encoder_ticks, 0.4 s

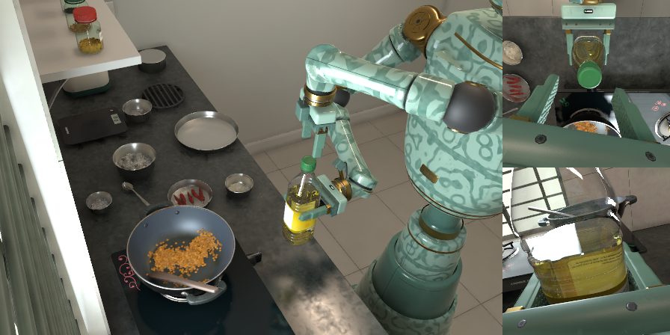R joints 38 28 -92 97 96 95 80, 478 -102 194, 100 0 -1, 0 -100 0, 70. L joints 108 -13 -104 57 -99 103 -159, 458 -107 396, -1 0 -100, 22 97 0, 65. Torso joints 499. Camera 1022 610 1107, -37 -65 -66, -89 45 5
2481,2364,999,3153,3137,3129,2954,70,3281,1904,867,2694,925,3218,244,65,499

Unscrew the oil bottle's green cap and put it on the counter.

2481,2366,999,3158,3137,3129,2951,65,3233,1925,854,2739,904,3158,296,53,499
